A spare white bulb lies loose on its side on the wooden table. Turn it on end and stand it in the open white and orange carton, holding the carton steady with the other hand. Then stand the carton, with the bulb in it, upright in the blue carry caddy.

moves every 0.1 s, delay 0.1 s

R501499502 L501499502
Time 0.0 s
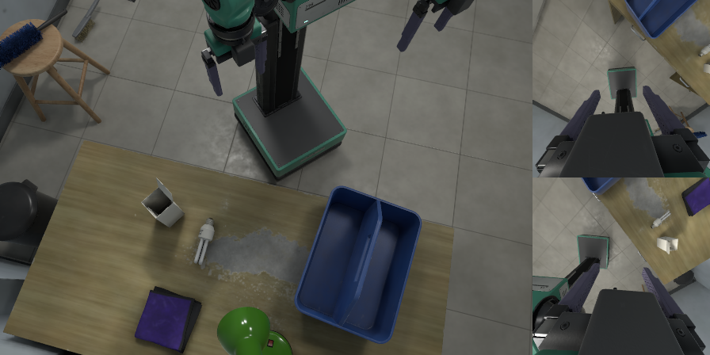C573 R486657349500600500414500449080e451624409 L573655371500600500414500449080e597619438

R500501502 L501501502
R500506502e500507499 L500507502e500508499
R500514501e501515499 L500514502e499516499
R500520501e501521499 L500520501e500521500
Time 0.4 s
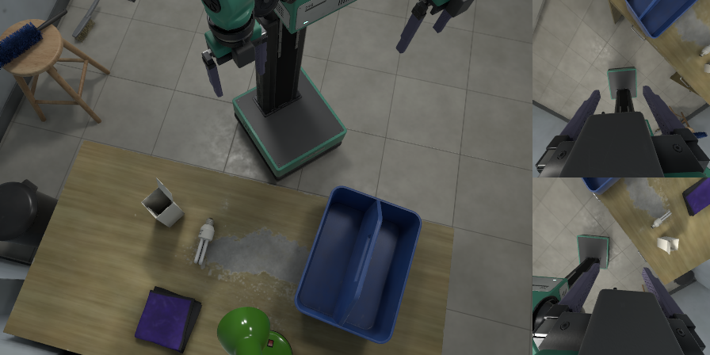C573 R486659349500600500414500449080e451625409 L573657371500600500414500449080e597620438

R501525501e498523500 L501525501e502522500
R501525502e498523500 L501525502e503522501
R500522502e500521500 L500522502e501521500
R500519502e500520500 L500520502e500521500
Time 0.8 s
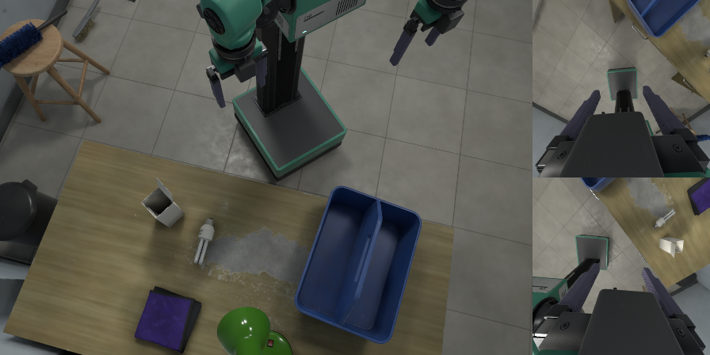C573 R486670349500600500414500449080e451634409 L573668371500600500414500448080e598629438

R500519502e500520500 L500520502e500521500
R501519502e501520499 L501519502e500521500
R501520502e500521499 L501520501e500521500
R501519501e501520499 L500519501e499521499
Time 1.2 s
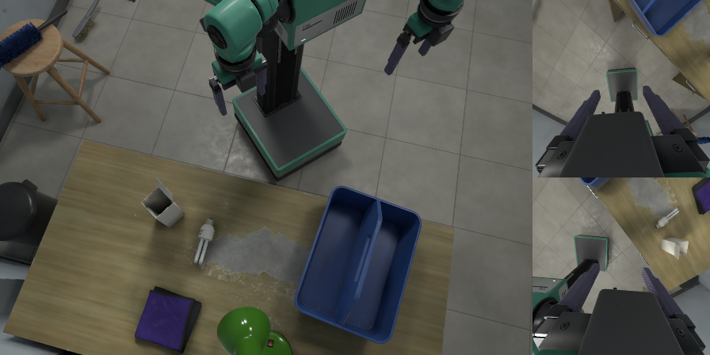C573 R486678349500600500414500449080e451643409 L573676371500600500414500449080e598638438

R500519501e501520500 L500519502e499521499
R500519502e501521500 L500520502e500521500
R500517502e501521499 L501518502e499521500
R501512502e503517499 L500512502e497519499
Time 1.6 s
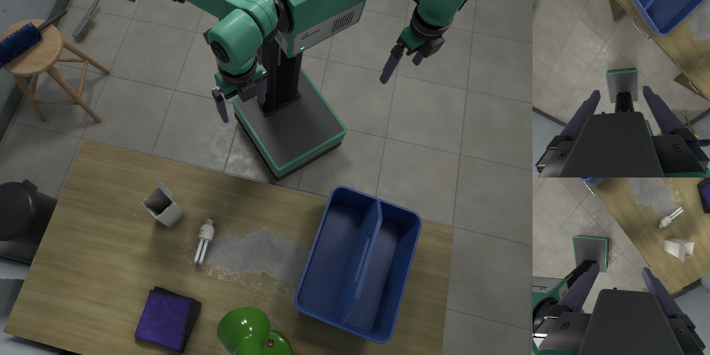C573 R486687349500600500414500449080e451652409 L573685371500600500414500449080e598647438

Re503509499 Le497511499
hold
hold
hold
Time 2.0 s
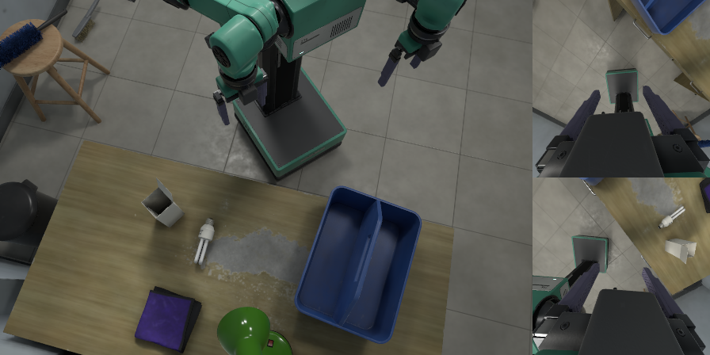C573 R486689349500600500414500449080e451656409 L573687371500600500414500449080e597652438

R500500501 L501500501
R499500500
R493503498497499499500e490510499
R484507495494498497500e480518501
R470513489491497494500e472529508
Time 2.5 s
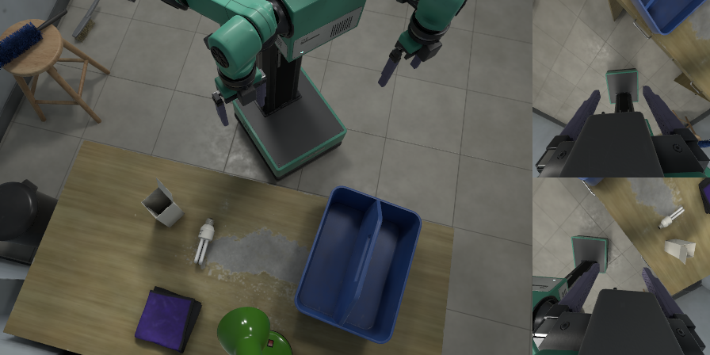C573 R485690348501600499414500448080e450658409 L574687371500600500414500449080e597652437

R458518484487497492500e469537514
R449523479484495490500e470544521
R444524477482494489500
R442525476482495488500
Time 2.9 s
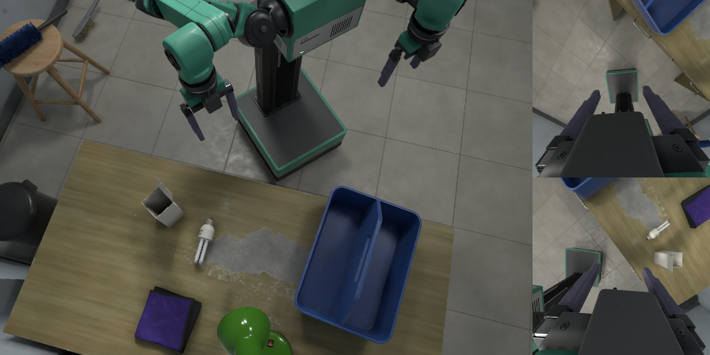C573 R469697342513597482417501444080e437673414 L573687371500600500414500449080e597652437

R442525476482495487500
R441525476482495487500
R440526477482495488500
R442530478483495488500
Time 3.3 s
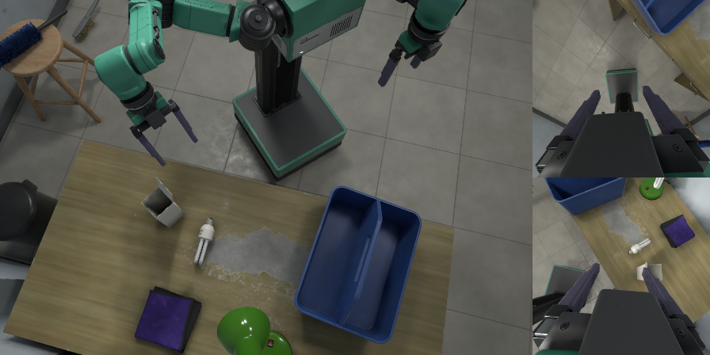C573 R444708331535585460423502437080e431689422 L573687371500600500414500449080e597652437

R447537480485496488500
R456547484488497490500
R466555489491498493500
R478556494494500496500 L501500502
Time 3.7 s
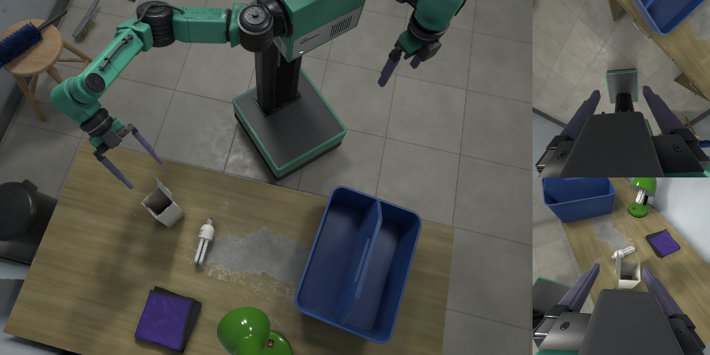C573 R423724322552567447428501431080e429701416 L573687371500600500414500449080e597652437

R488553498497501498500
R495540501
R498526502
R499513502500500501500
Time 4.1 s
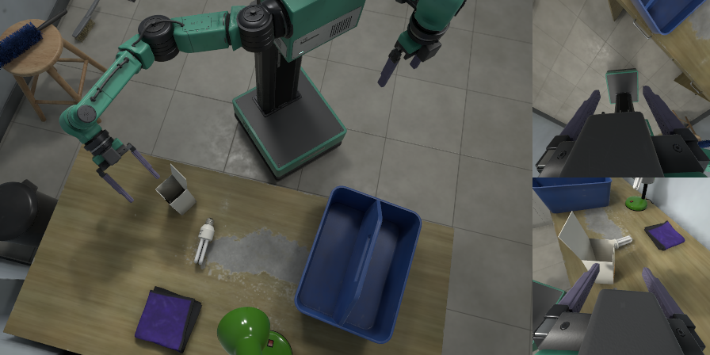C573 R417746320556561444429501430080e430708412 L573687371500600500414500449080e597652438

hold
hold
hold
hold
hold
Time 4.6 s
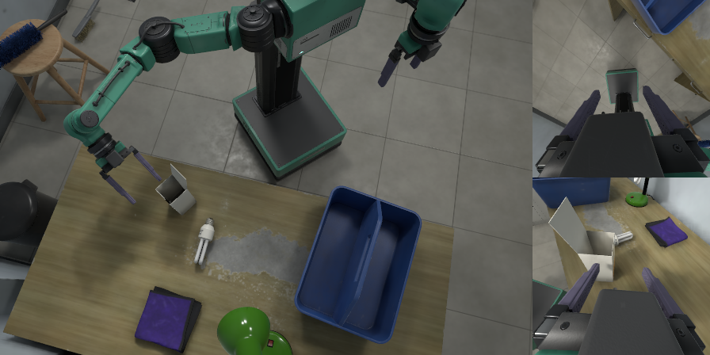C573 R417749320555561444429500430080e430708412 L573687371500600500414500449080e597652438

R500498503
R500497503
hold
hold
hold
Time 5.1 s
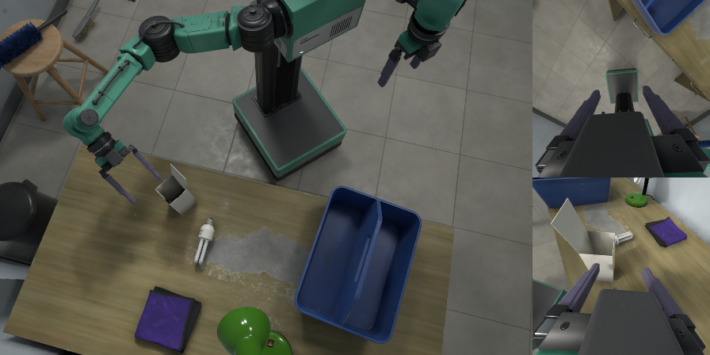C573 R416749320555561444429500430080e430708412 L573687371500600500414500449080e597652438

R506499506
R513499512500500500497
R522500519500499500500
R529502519500498500500
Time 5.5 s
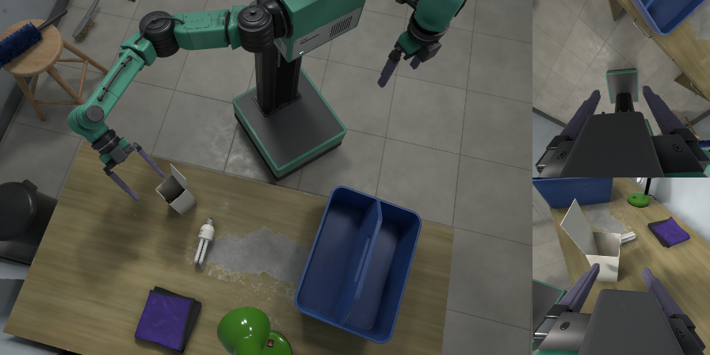C573 R421749324555562444429500430077e430708420 L573687371500600500414500449080e597652438

R531507504500499500497
R529512487
R522512483
R515508487
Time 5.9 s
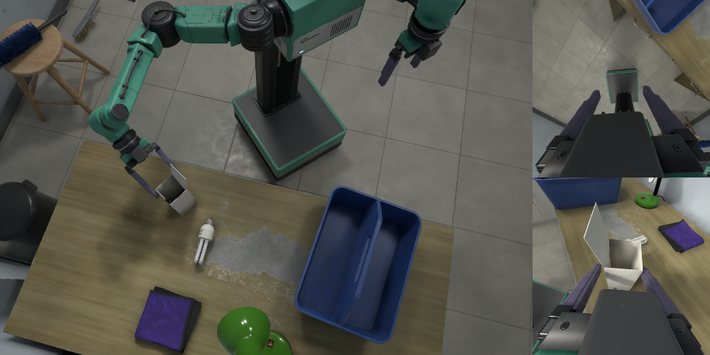C573 R432753323556562445429500429074e430709424 L573687372500600500414500449080e597652437

R508503494499499500500
hold
R500499502500500500497
R500499501
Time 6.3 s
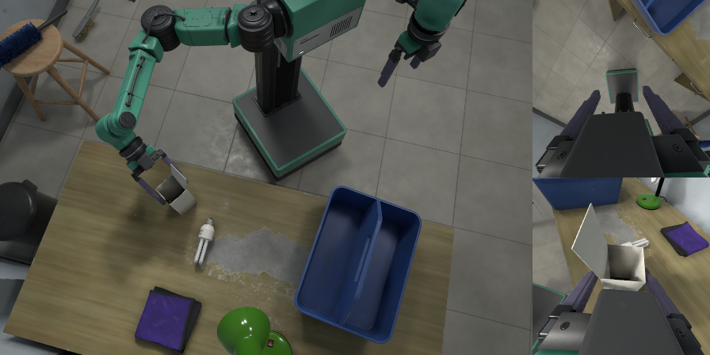C573 R435755320556562445430500429071e430709422 L573687372500600500414500449080e597652438

R500499501500500500497
hold
R500499501500500500497
hold
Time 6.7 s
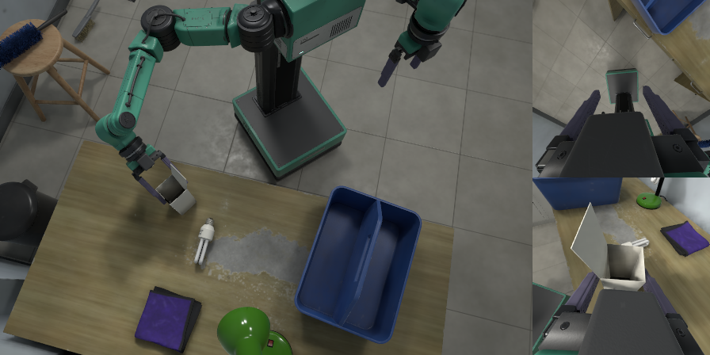C573 R435755320556562445430500429065e430709421 L573687371500600500414500449080e597652437

R501499501499500500497
hold
R500498502500500500497
hold
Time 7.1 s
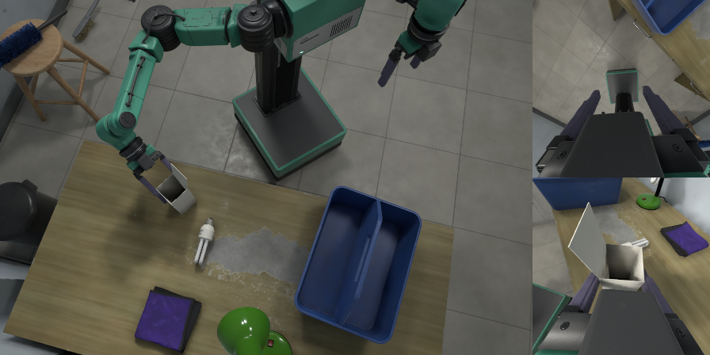C573 R435755320556561444430500429062e430709422 L573687371500600500414500449080e597652437

R500499501
hold
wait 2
R501491501
R501481501
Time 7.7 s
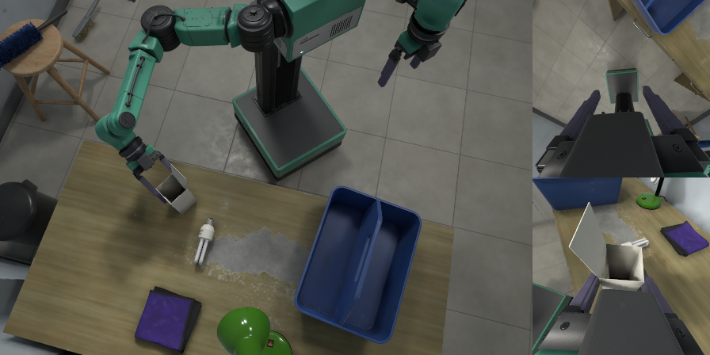C573 R435755320556562445430500429061e430709421 L573687371500600500414500449080e597652437

R502468501
R507460501500499500500
R524463500500496500500
R544473499500492500500
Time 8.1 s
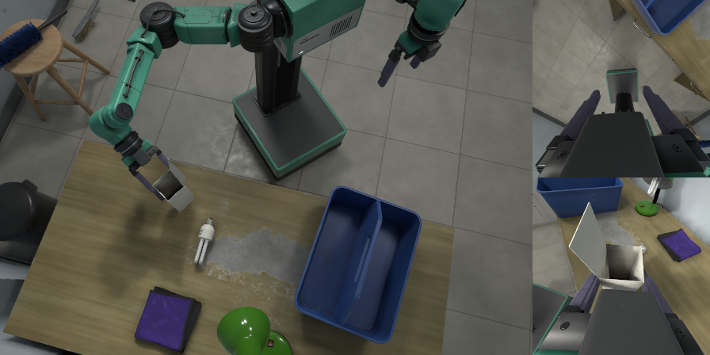C573 R436743320556562445430500429061e430706422 L573687371500600500414500449080e597652437

R558485497499490499500
R565494497499489499500
R568498497500488500500
R568499497500488500500
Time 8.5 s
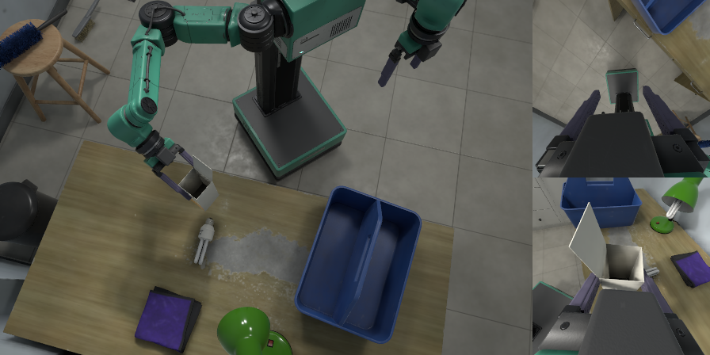C573 R458736318563561453440500420061e430704420 L573687371500600500414500449080e597652437

R568499497500488499500
R568499498500488499500
R568499498499488500500
R567499498499488500500
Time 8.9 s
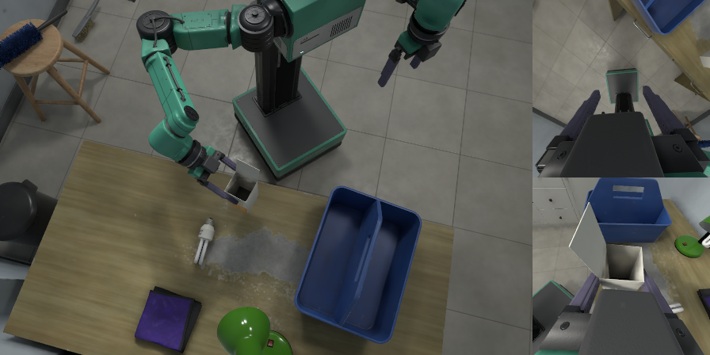C573 R487736316570562465455500411061e430703410 L573687371500600500414500449080e597652437

R565501497500488500500
R561505497500489499500
R545516498499493499500
R527527500499496500500
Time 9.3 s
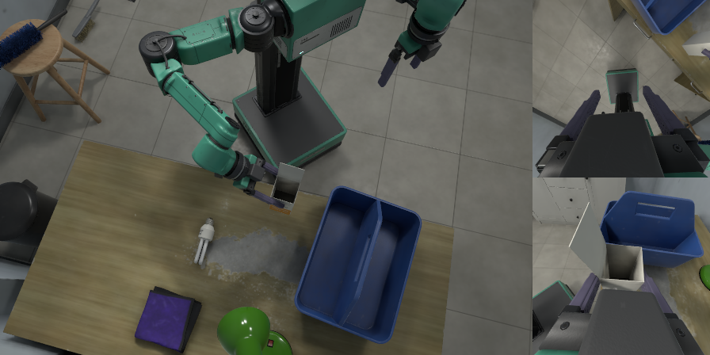C573 R515737315575562478472501404061e434702393 L573687371500600500414500449080e597652438

R511530501
R502529501
R499524501
R500519501500500500500
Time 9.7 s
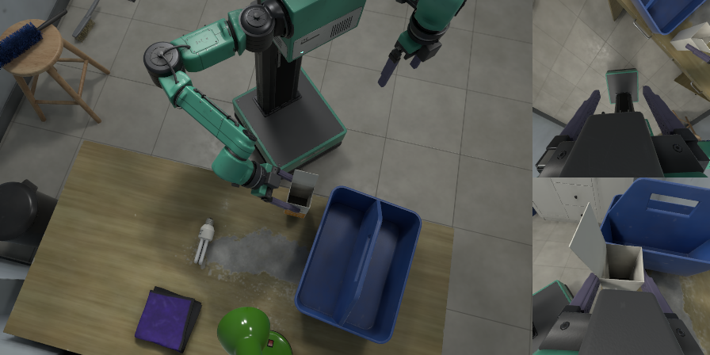C573 R522750314576562481475500403061e436702388 L573687371500600500414500449080e597652438

R500510501
R500503501
hold
hold
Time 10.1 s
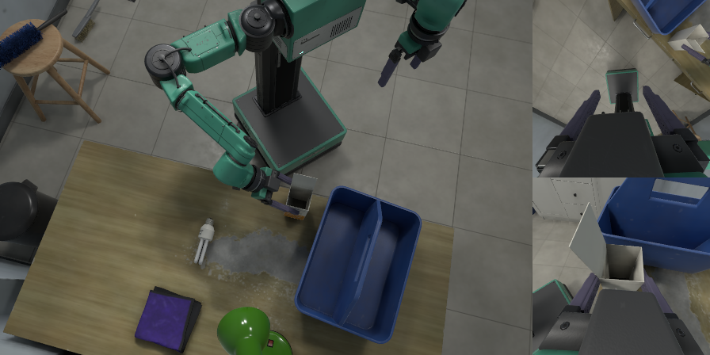C573 R522755314576561481475500403061e437702387 L573687371500600500414500449080e597652438

R500499501500500500519
hold
hold
hold
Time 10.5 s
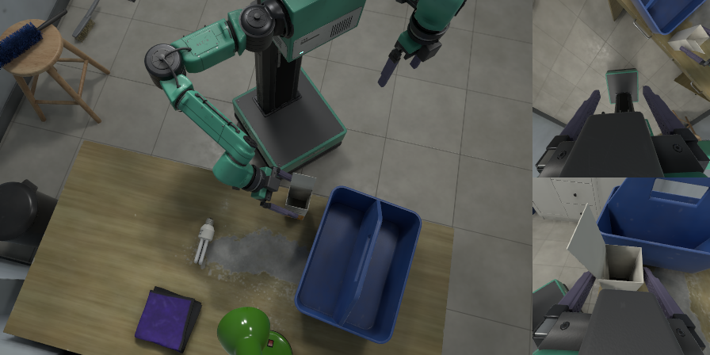C573 R522755314576561481475500403080e437702387 L573687371500600500414500449080e597652438

R497496502 L499501501499501500500
R490490503 L497504498498502499500
R480482506 L493509495496504498500
R469474509500498502500 L489515491494506497500
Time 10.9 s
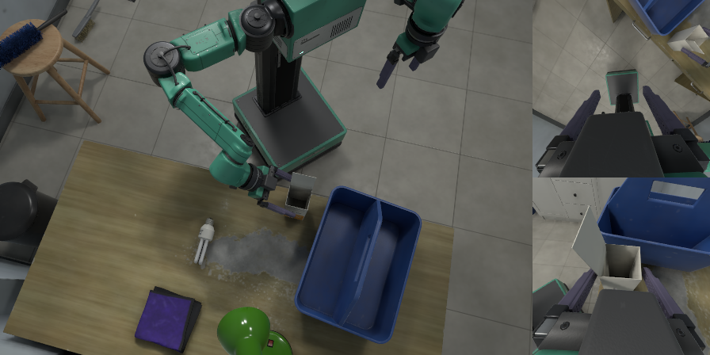C573 R519753315576562481475500403080e436702389 L573689370501600498413500450080e597652438

R463478510501492509500 L485521486492507496500
R462493509503483520500 L481527482490509495500
R464507506503477528500 L479531478488511495500e496499498
R467514504501475532500 L477534475486513495500e494499498
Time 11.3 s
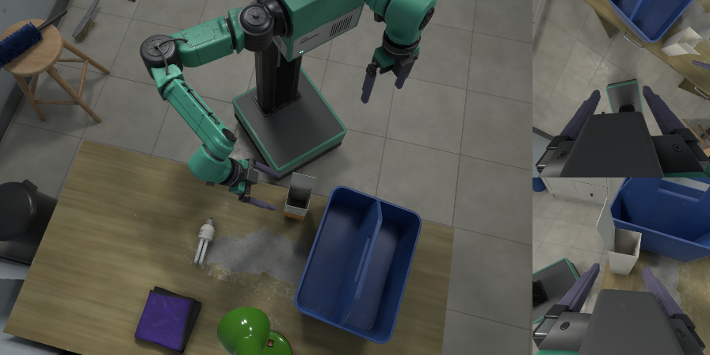C573 R503747318565575493491499400080e434701392 L565699364507599486408500461080e597652437

R468516502498474533497 L475534475485513496500e494500496
R467516502494474533500 L474534477485513497500e493502494
R467515500491474533500 L473533477485513497500e491502492
R467514498488473532497 L473533476484513497500e488503491
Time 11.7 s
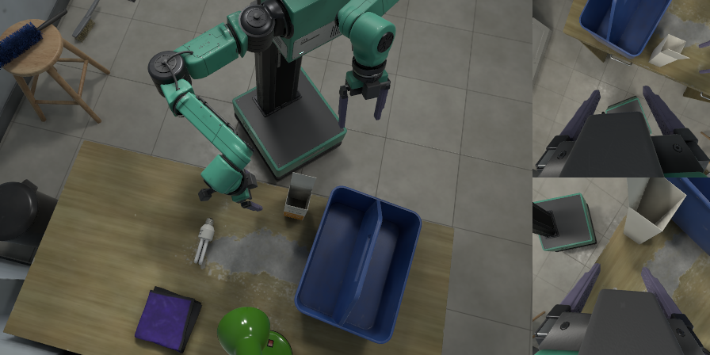C573 R489754319524597506528499404077e440702382 L555714353508593465402500479080e594652435

R468513496485473530500 L472533475484513499500e485503490
R468512495482474529497 L472533475484513500500e482503490
R469511494480475527500 L472532476484513500500e479504488
R471510493478474524497 L472532477484514500500e486512481
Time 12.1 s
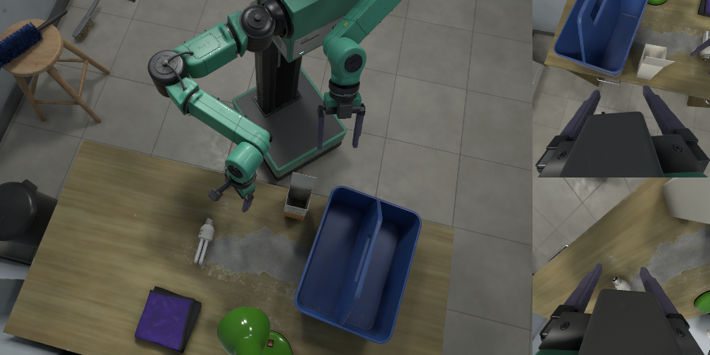C573 R476760317482597485563499422071e439702383 L543728342502583444400500497080e587653431

R472509491475474521500e484493533 L472532477485514501500e499524473
R474508491473474519497e485489538 L473531479486513502500e511536467
R478506491473475516500e488486537 L476527481487511503500e516541468
R482503493474477513497 L480521484489509503500e515541473
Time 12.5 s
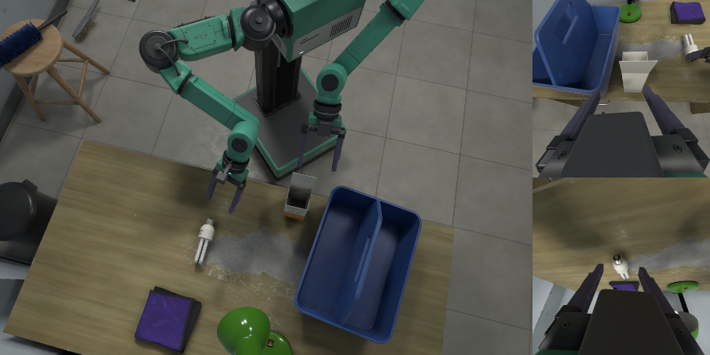C573 R464764313469576443587500451065e433699396 L531742332489571430401501516080e585662420

R486502496478481509500 L485515488491507503500e513537480
R490502498484487505497 L490510491493505502500e510529487
R495501498491492502500 L495505495e506519492
R498499499496496501497 L499502498498501501500e503508497
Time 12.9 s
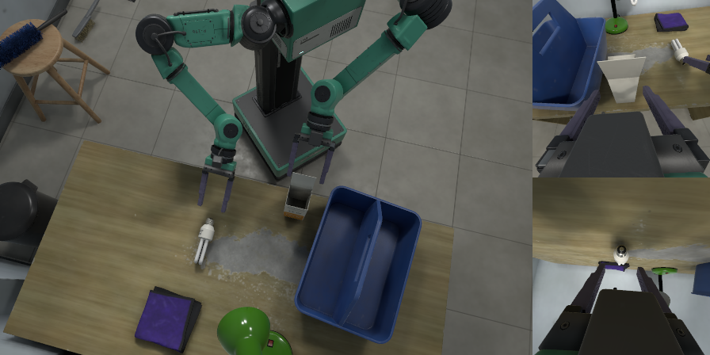C573 R459766311478554419596500473059e431695406 L525749327481562424403500525080e590677412

Le501503499
R500498501499500500497
hold
R500499501500500500497
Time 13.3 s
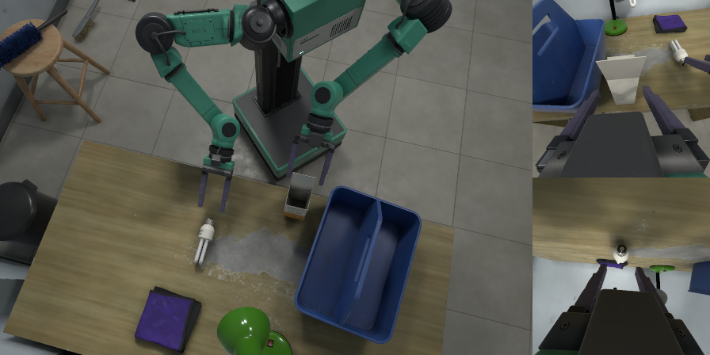C573 R458766311479552417597500476053e431695407 L525749327480561424403500526080e591679411

hold
R500499501500500500497
L501498502
hold
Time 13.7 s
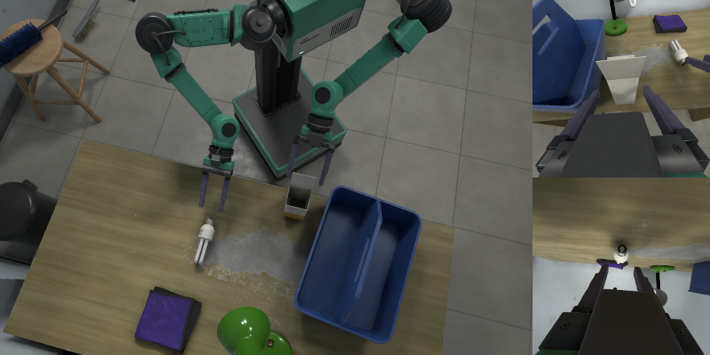C573 R458766311479552417597500476047e431695407 L525749327480561424403500525080e591679411

hold
hold
R500505498500500500497 L497501495500500500497e498508496
R498513494 L494505488e496518492
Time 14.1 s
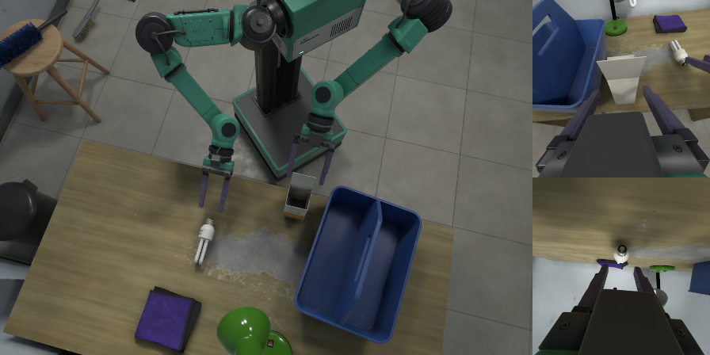C573 R458767311479552417597500476044e431696407 L525749326480561424403500525080e591680411

R497522488500500500497 L491510479e492529488
R495526484 L490512474e489533488
R496522484500500500497 L492510477e488530490
R497513488 L495507484e492524494
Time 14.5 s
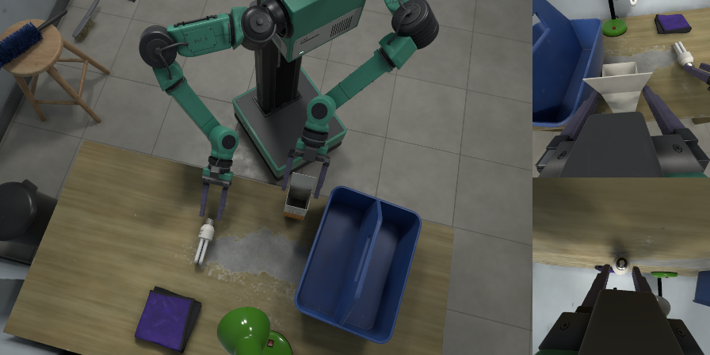C573 R456776305479552417597500476038e432699400 L521753317480562424403500525077e588689407

R499504495500500500497 L498502493499500500497e496515497
hold
R500498501
R500499501500500500497 L501500501500500500497
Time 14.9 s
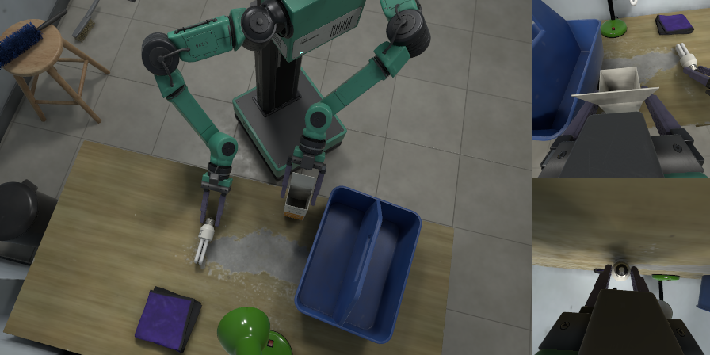C573 R456778302479552417597500476035e433701397 L520754314480561424403500525074e587695406

hold
R500499501500500500497 L501499501500500500497
hold
R500498501499500500497 L500498502499500500497
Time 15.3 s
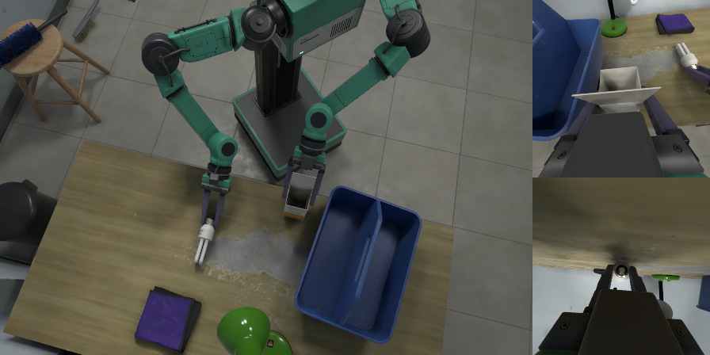C573 R456778302479552417597500476029e433701397 L520755314480562424403500525068e587695406

L500499502
R500499501500500500497 L500500501500500500497
hold
L500499501500500500497
